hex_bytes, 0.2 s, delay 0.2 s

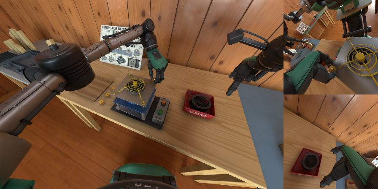R 348 253 272, 0 100 0, 63 0 78, 96, tips 15 -12 123, 23 106 124, 6 106 126, -10 40 66, -22 39 60. L 62 316 380, 1 100 1, -55 0 83, 18, tips 17 -31 124, 24 -63 125, 7 -64 126, -10 -43 56, -22 -42 51. Base. Head 4 41. Camera 481, -1 75 66, 100 1 0

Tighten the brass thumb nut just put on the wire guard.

800800800800800800000800800800800800800800800800800800800800800800800800800800800800D0D82589D82780D7A6819801798827800800800800800800800800800800800
